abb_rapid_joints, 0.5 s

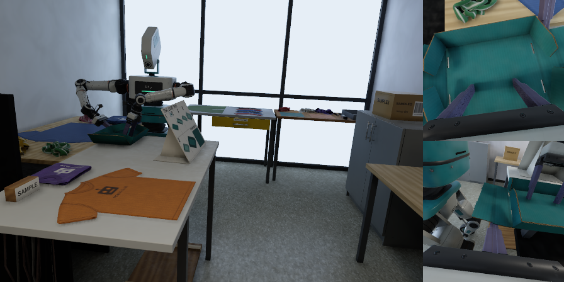R joints 59 91 -92 124 -43 45 -96, 280 -192 -6, 0 82 -57, 100 0 1, 0. L joints 95 19 -103 89 -77 60 -24, 472 -35 18, 0 -35 -94, -100 0 0, 110. Torso joints 330. Base. Camera 2278 708 480, -96 -11 -24, -12 99 4
T_ROB_R: MoveAbsJ [58.9,90.9,-92.4,124.1,-43.0,44.6,-95.7], vmax, fine, tool0;
T_ROB_R: g_MoveTo 0.0;
T_ROB_L: MoveAbsJ [95.1,19.0,-103.1,89.1,-76.6,59.7,-23.8], vmax, fine, tool0;
T_ROB_L: g_MoveTo 110.1;
Set_torso [330.4];
Set_base [0.0,0.0,0.0];

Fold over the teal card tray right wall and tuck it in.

T_ROB_R: MoveAbsJ [61.1,91.9,-89.0,128.1,-48.9,46.2,-85.3], vmax, fine, tool0;
T_ROB_R: g_MoveTo 0.1;
T_ROB_L: MoveAbsJ [94.3,18.7,-103.5,88.7,-77.0,59.2,-24.6], vmax, fine, tool0;
T_ROB_L: g_MoveTo 110.3;
Set_base [-0.1,0.0,0.0];
